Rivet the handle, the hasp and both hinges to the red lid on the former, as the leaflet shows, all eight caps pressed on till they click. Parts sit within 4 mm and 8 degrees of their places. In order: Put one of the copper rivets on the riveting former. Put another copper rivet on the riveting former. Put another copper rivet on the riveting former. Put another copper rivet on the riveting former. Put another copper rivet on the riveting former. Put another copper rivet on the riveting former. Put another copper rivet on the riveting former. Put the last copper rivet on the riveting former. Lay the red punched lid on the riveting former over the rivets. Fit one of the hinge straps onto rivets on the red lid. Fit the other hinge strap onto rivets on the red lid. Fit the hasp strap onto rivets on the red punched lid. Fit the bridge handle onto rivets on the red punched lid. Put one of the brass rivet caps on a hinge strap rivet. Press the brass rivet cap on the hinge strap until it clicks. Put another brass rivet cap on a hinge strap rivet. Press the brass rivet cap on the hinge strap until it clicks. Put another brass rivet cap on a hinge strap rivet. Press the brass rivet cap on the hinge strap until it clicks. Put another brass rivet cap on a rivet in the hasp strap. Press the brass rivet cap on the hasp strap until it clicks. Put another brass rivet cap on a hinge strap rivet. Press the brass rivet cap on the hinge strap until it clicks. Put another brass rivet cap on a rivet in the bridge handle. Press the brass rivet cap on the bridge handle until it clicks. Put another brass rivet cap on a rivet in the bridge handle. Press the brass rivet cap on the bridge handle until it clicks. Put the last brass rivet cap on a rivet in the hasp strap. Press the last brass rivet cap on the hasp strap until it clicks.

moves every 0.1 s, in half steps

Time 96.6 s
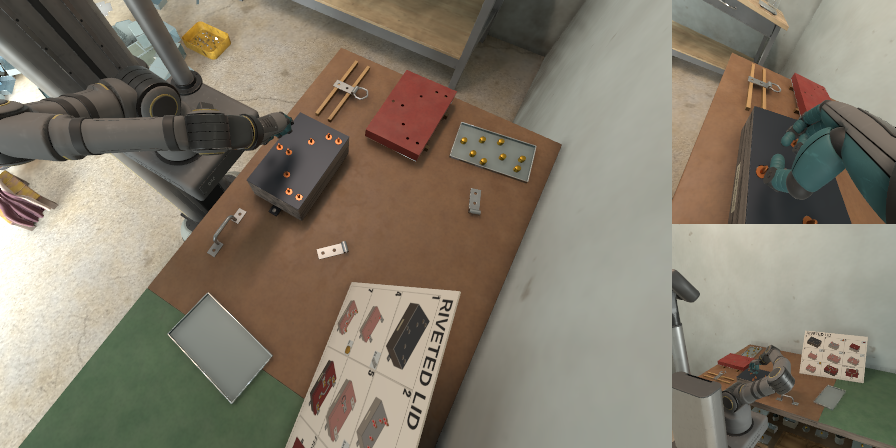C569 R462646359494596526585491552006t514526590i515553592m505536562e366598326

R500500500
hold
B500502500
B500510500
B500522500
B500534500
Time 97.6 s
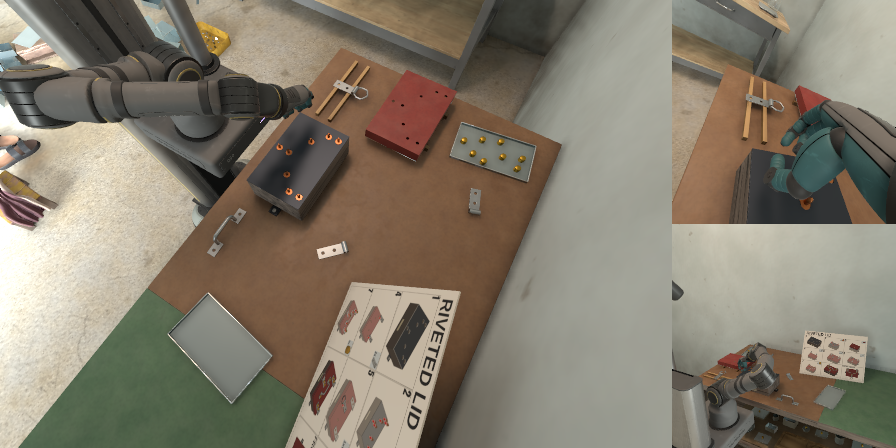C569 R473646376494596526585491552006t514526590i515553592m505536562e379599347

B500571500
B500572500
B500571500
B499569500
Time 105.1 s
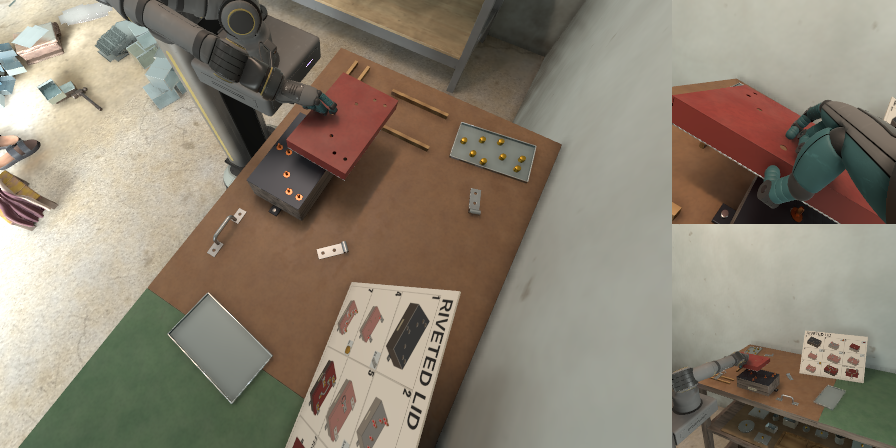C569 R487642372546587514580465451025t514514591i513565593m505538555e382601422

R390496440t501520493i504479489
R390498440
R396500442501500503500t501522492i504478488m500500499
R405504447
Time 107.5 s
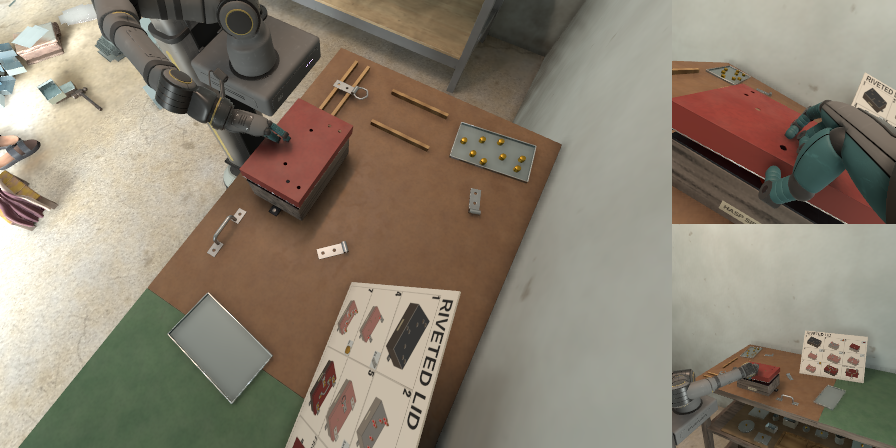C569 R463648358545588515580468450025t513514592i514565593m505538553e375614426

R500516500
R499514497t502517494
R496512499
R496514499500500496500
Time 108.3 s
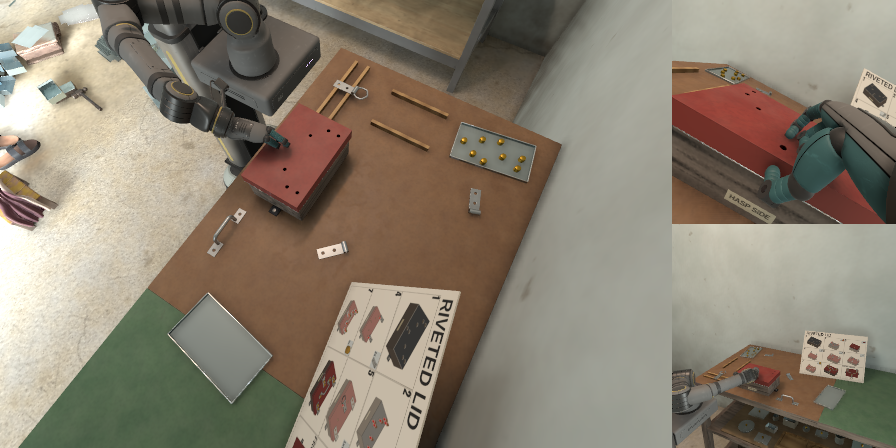C569 R462653358548586516579465449025t514514592i514565593m505538553e373618426

hold
hold
hold
hold
R499500497497498501500
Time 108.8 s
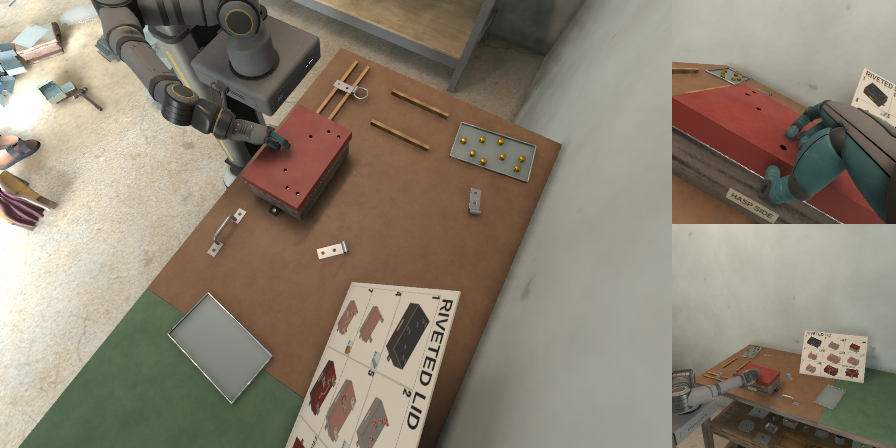C569 R462654358550585516578464449025t514514592i514565593m505538553e373620426

R497502497
R497504497
R501506498499498502500t501513496i502485494
Rt500505499i500495498
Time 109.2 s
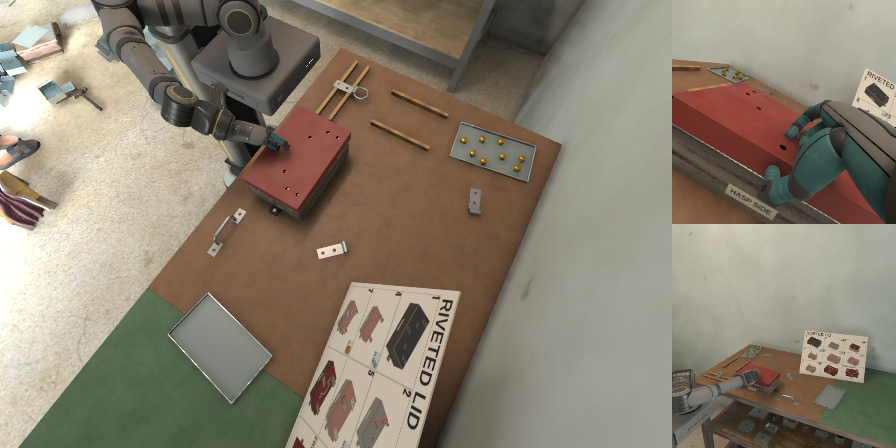C569 R462655358549586516579464451025t514514592i514565593m505538553e373620426

Rt500499500i500501500
Rt500499500i500502500
Rt500498500i500503500
Rt498496500m500499504
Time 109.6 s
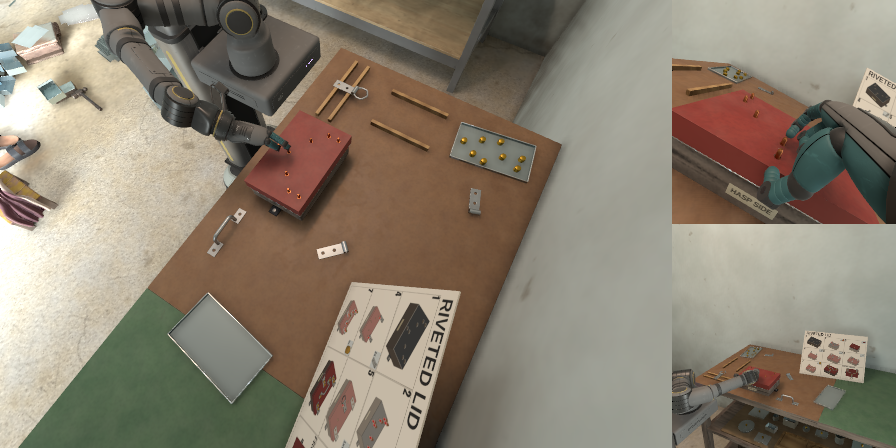C569 R462655358548586516580464451027t514513591i513567593m505538553e373620425

Rt499497499i500501499m500498506
Rm500499506
Rt501500499m500500505
Rm500501504
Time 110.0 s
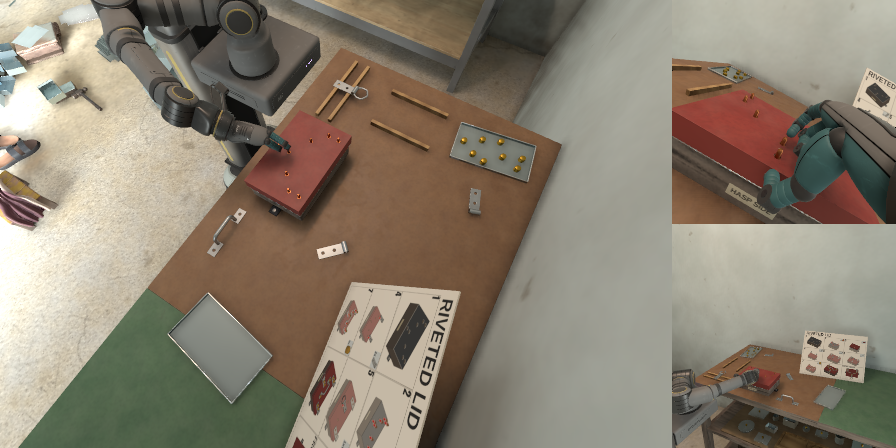C569 R462655358548586516580464451029t513511591i513568592m505536560e373620425

hold
hold
R507476498
R521452495499502502500
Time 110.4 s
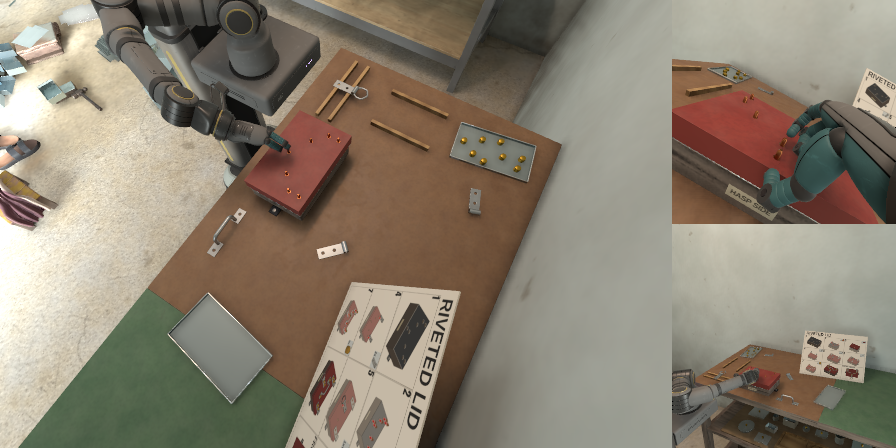C569 R462653358548586516579464451029t513511591i513568592m505537562e373620425

R558438490502504505500
R596438484505506510500
R630444480508506514500
R649450477507508516500
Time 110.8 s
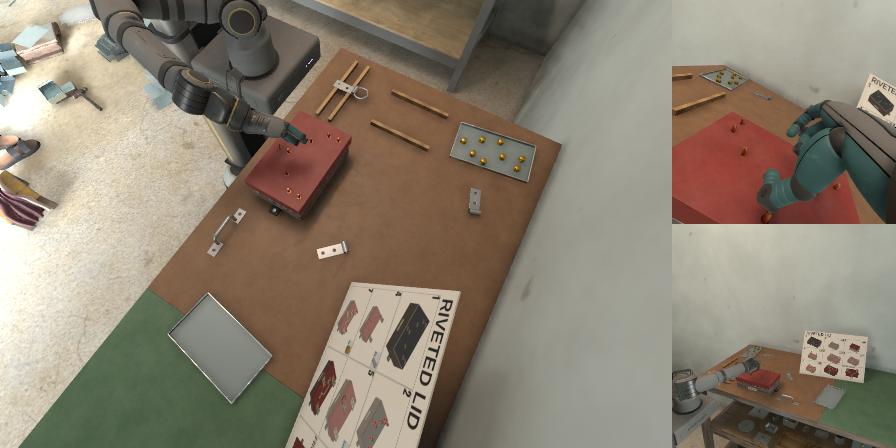C569 R475645356544588517580470448029t513511590i513568592m505537562e379610419

R657458478507508516500
R661466478507508516500
R664480476507508516500
R665496475505510515500
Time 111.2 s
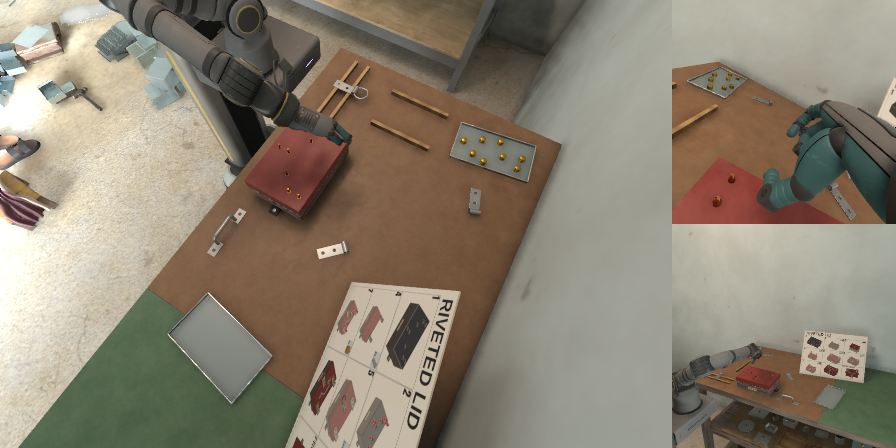C569 R498640353537591519580479444029t513511590i513568592m505537562e396596407

R662514476505510515500
R660530477506510513500
R653548476508510514500
R649562477508510514500
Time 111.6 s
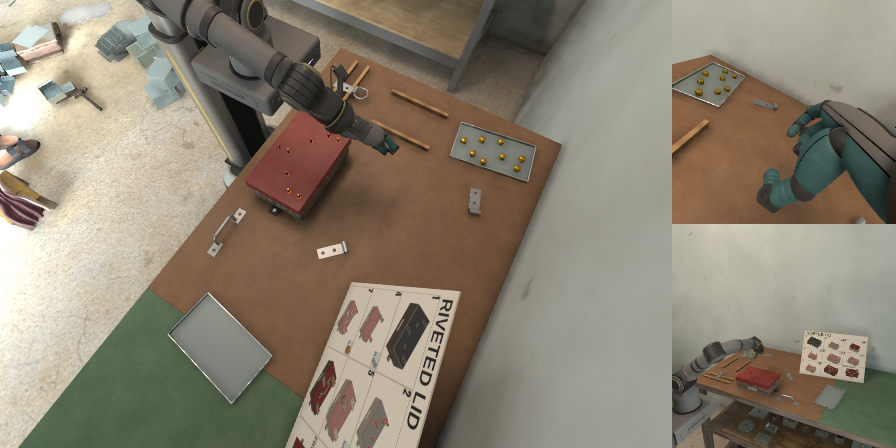C569 R521645350531593522579488440029t513511591i513568592m505537562e419590398

R644574477508510514500
R640582478506508513500
R637588479506508513500
R631588478506508513500
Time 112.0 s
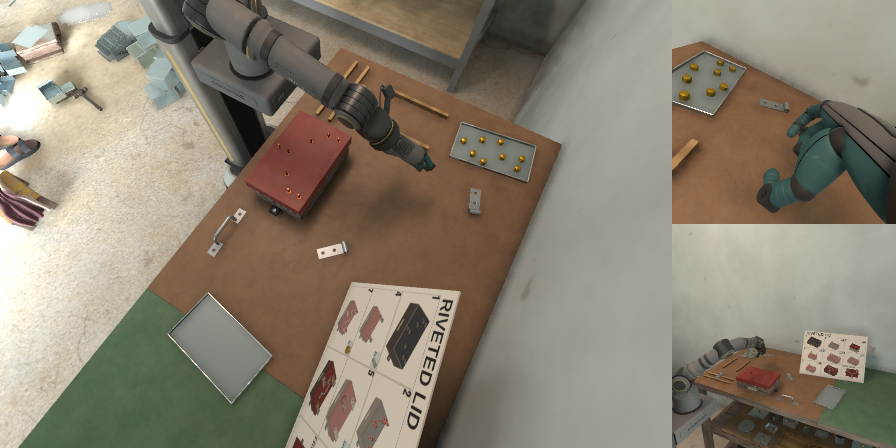C569 R542656347526593525577495437029t513511590i513568592m505537562e441596392

R610582483505508510500
R584570488503506508500
R552550493
hold
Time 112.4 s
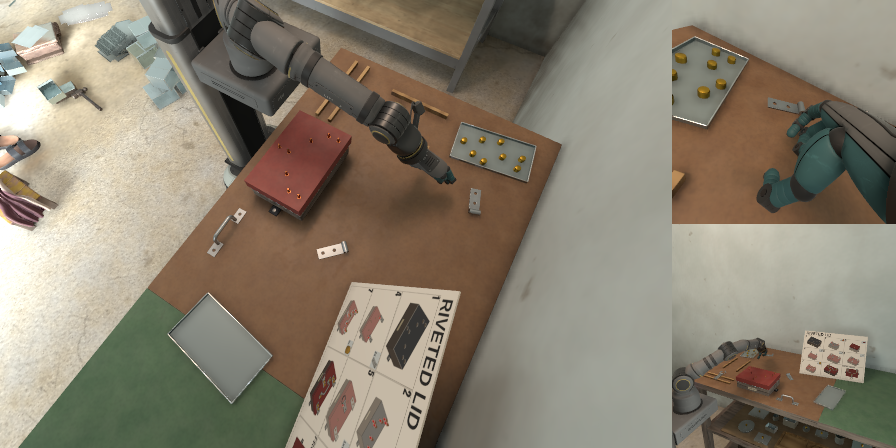C569 R555666346523594526576500434029t513511590i513568592m505537562e457606390

hold
hold
hold
hold
hold
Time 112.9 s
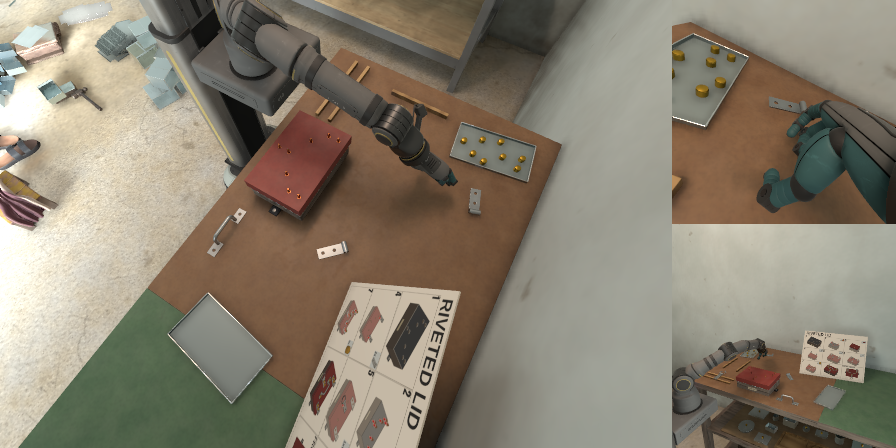C569 R555667345523594526575500434029t513511591i513568592m505537562e459607390

hold
hold
R498500499
hold
hold
R498498499
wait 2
Rt503502501i499502501m500500501
Rt523514503i500515504m499499513
Rt540531498i502531503m498524538
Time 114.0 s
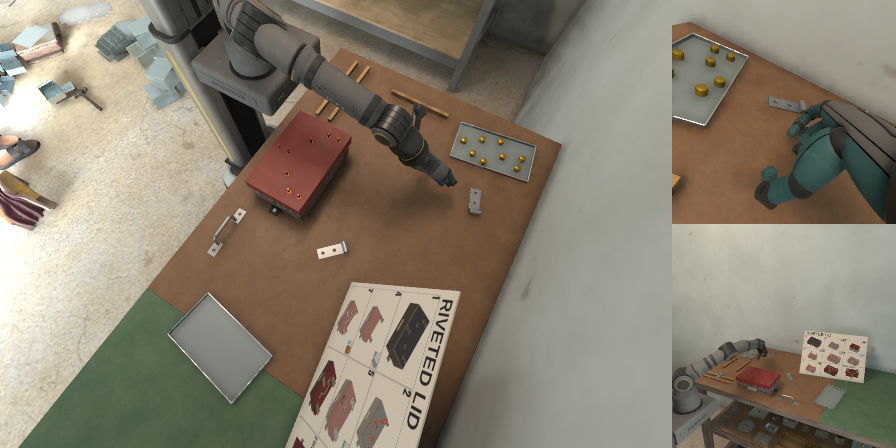C569 R555667345523594526575500434029t516512591i513569592m505537563e459607390

Rt541547485i507543492m498568537
Rt521555473i507535487m499585511
Rt496549473i507518490m500564488
Rt489530481i504506494
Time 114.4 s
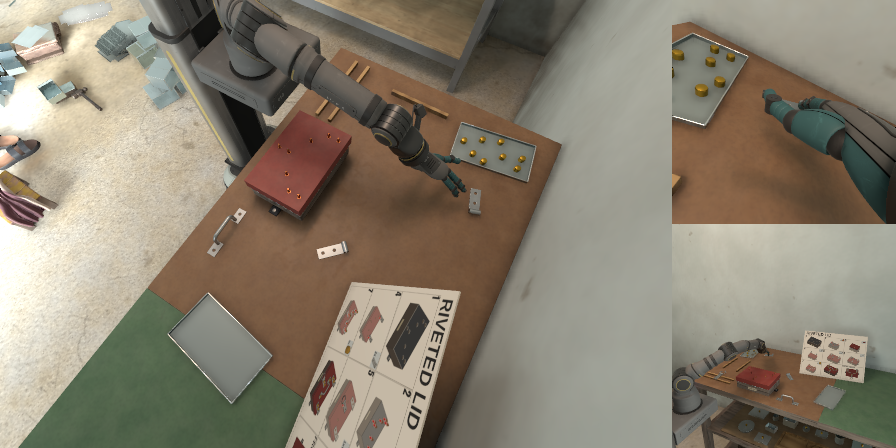C569 R555667345523594526575500434032t562573569i520617585m503617596e459607390

Rt486514493i502503496m501509492
Rt491505500i501503497m500506494
R509500506
R522504515m500503497
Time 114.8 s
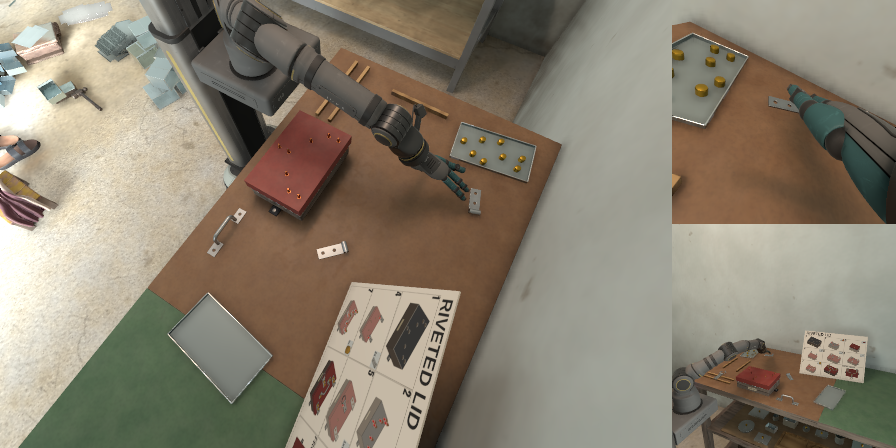C569 R555667345523594526575500434025t548587563i522621581m503628587e459607390

R537506525t499501499e526512504
R548508532
R551512535
R548520532
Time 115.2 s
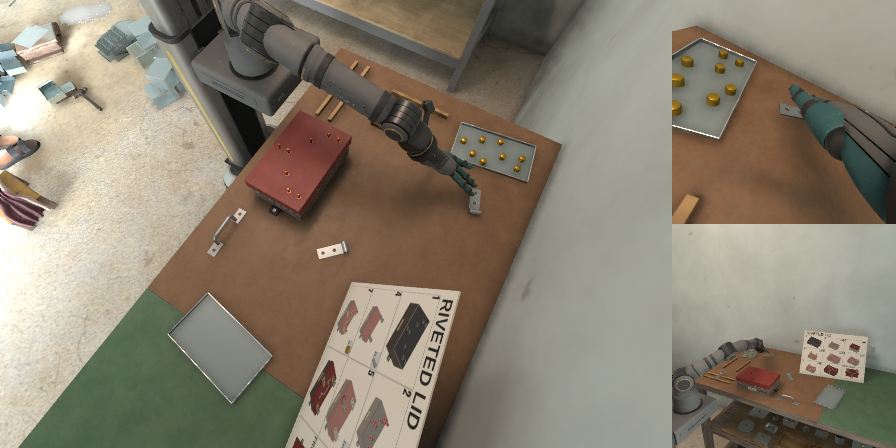C569 R561668349522594526575500434025t547587562i522621581m504629586e463609391

R539528526
R528536517
R513540510
R505538504499500502500
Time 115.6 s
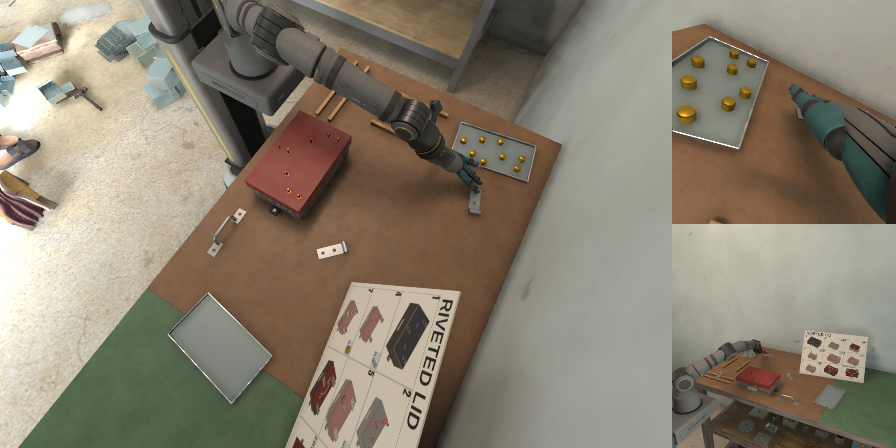C569 R566673353522594526575500434025t547587562i522621581m504629586e467612392

R499530502
R494520504
R484512509
R473506515
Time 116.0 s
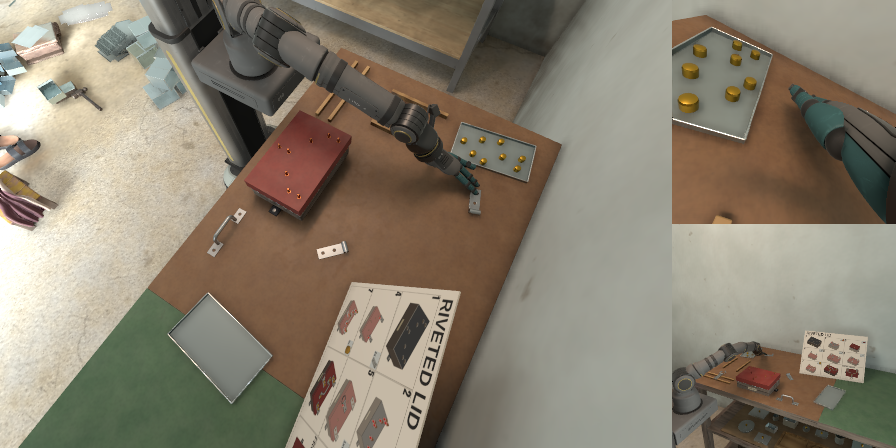C569 R566676353522594525575500434026t547587562i522621581m505631582e467612392

R461504523
R447502531m497497504
R438502538m497496505
R433500540m497495506
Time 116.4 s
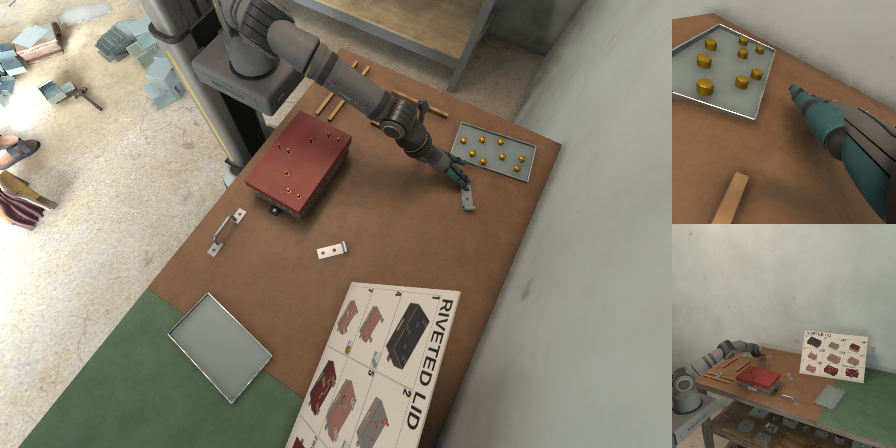C569 R559677357523594525575499434026t547587562i522621581m505632582e462605392

R434502543
R437502540m498494507
R448490533m498494507
R466468521m498493507
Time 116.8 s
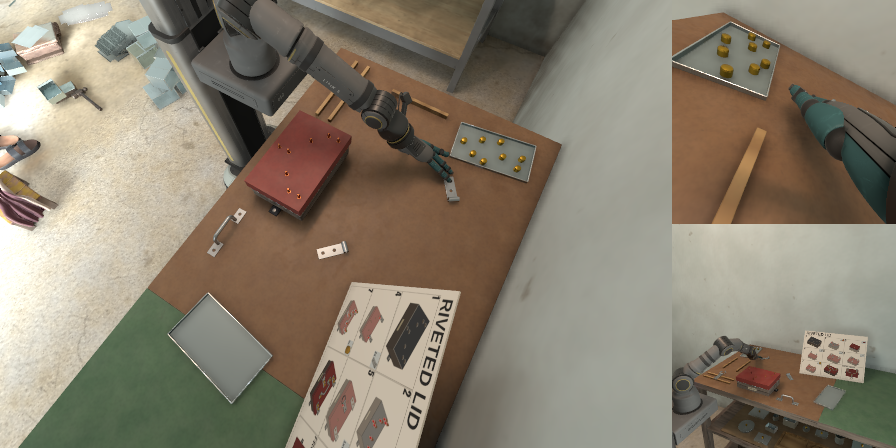C569 R551676362523594524575499434026t547587562i522621581m504631583e455597395

R481448510m498493507
R494436504
R497442501m500502499
R500458500m501504497
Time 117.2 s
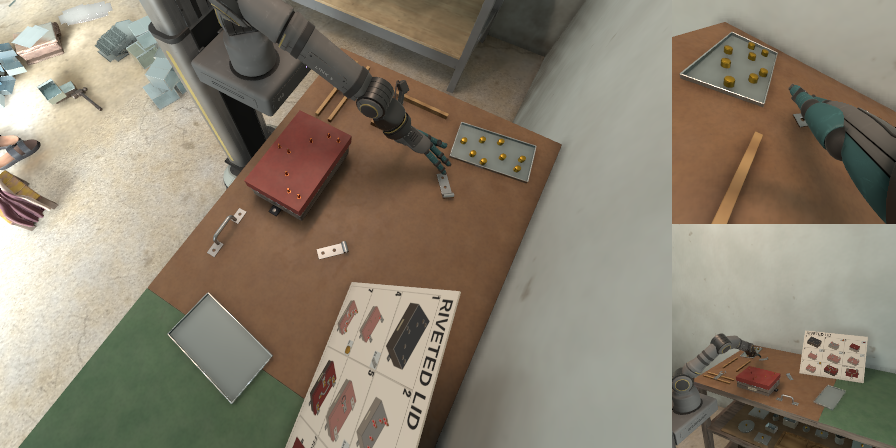C569 R548668364522594525575500434023t547587562i522621581m502625590e451592397

Rm501504496
Rm501502498
hold
hold
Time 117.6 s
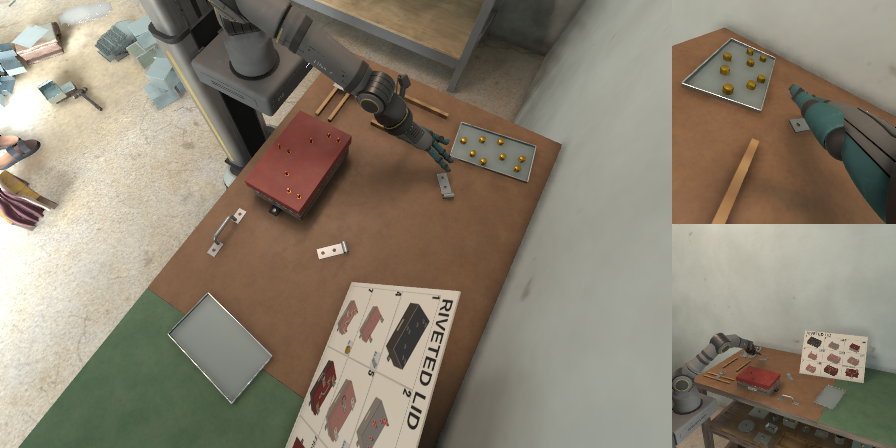C569 R548666364522594526575501434025t547587562i522621581m503629586e451591397

Rm500501498
Rt502498501i499498502m500500499
Rt516484510i497492509m500482514
Rt518460525i493481516m500441517
Rt500436537i492477517m501415490
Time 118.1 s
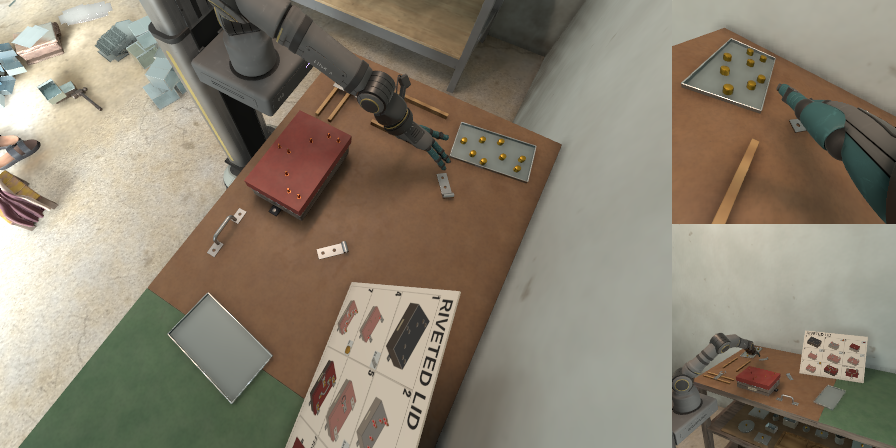C569 R548666364522594526575501434023t561572572i519612590m503604603e451591397

Rt463424533i494477514m502432464
Rt451439518m502468463
R500500500t465465504
Rt485482497m500498494
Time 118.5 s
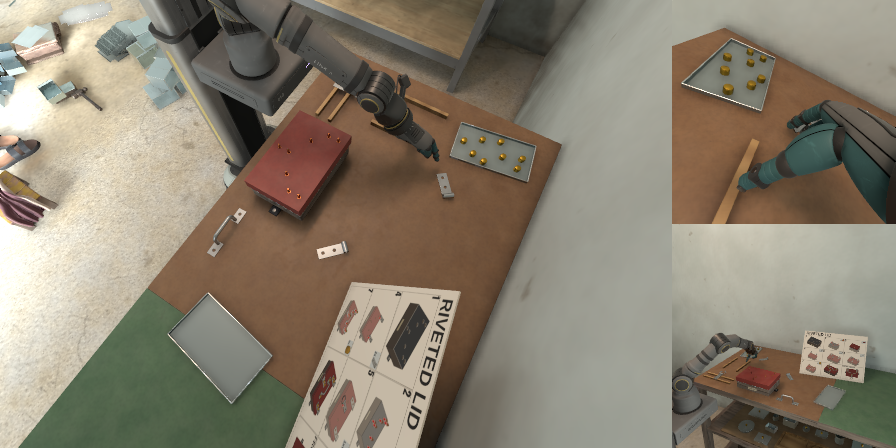C569 R548666364522594526575501434054t521497606i513590603m505537567e451591397

Rt492493498m500500495
hold
hold
hold
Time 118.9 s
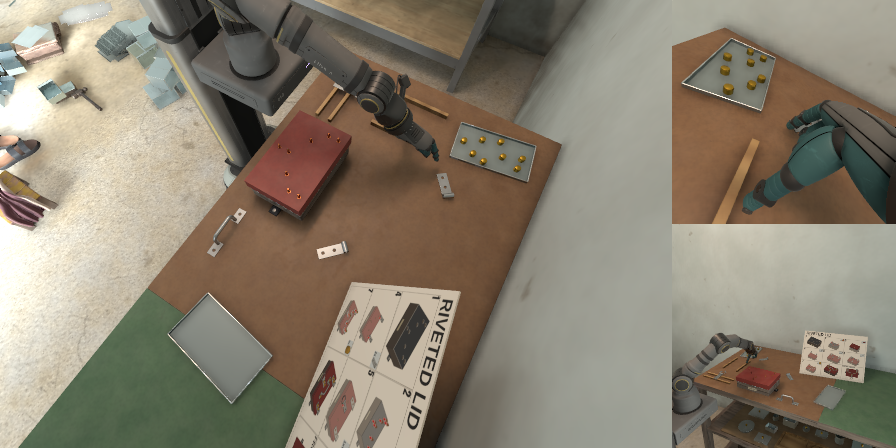C569 R548666364522594526575501434060t514490604i513589604m505537562e451591397

R487496484499504502500t499501500i500498501
R473492466499510504500t499502501i500495502
R455492444495516507500t500504501i500493502
R445496431494520509500t500505501i500499500
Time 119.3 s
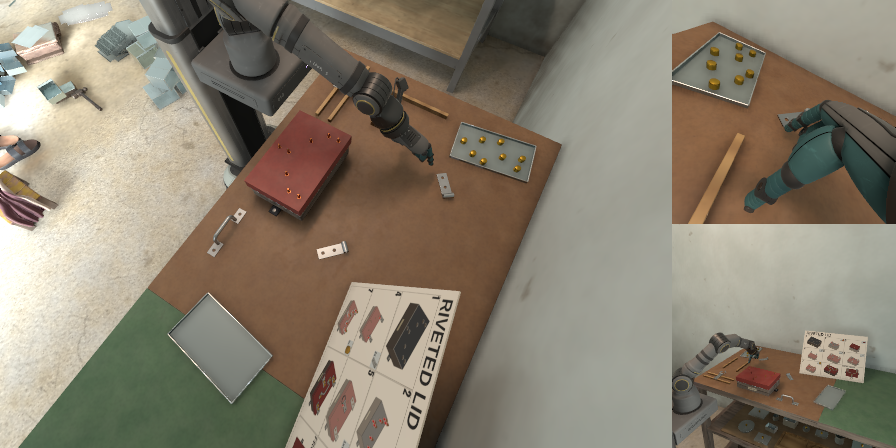C569 R544665359521595524572501431055t513492604i513584606m505537562e450591398

R438500424494522510500i500497500e485494500
R435500419493522512500t500503501i500496501
R433500418493522512500t500516503i500482502m500500498
R434502416493522512500t500502499i500496496m499500500
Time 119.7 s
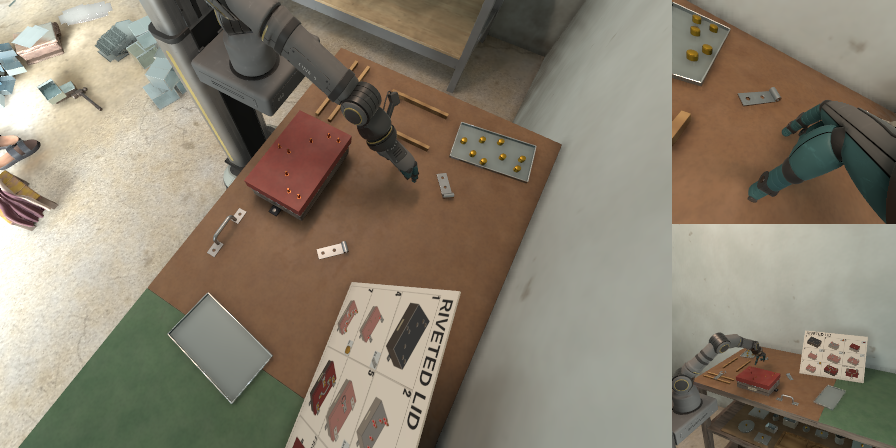C569 R535665347518597518564503423040t513503607i513573607m505537561e448590398

R433502418493522512500m500500501
R434502416493524512500t500496495i500504492m500500501
R433502418493524512500t499501493i499499493
R433502418493524512500t499503494i499497494
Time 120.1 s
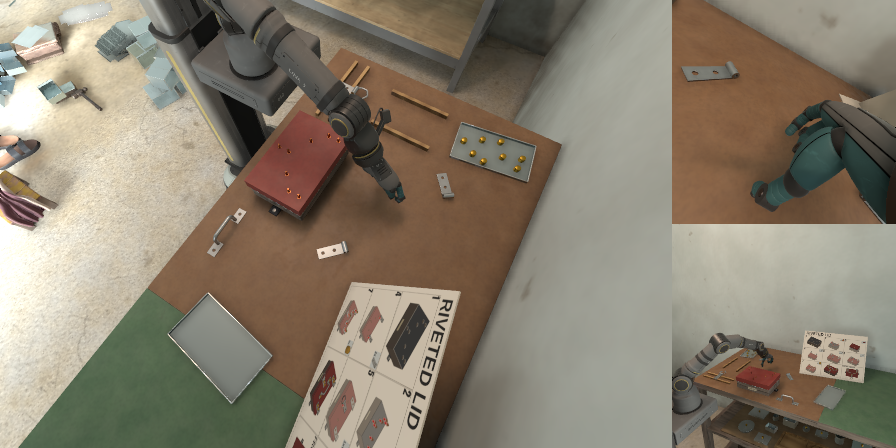C569 R525666334514598513554503416041t513502601i513574597m505537562e447590397

R433502418491524512500t500504493i500496494
R433502418491522512500t500505493i500496495
R434500416491522512500t500505494i500496497
R434502416493522512500t500504495i501496498
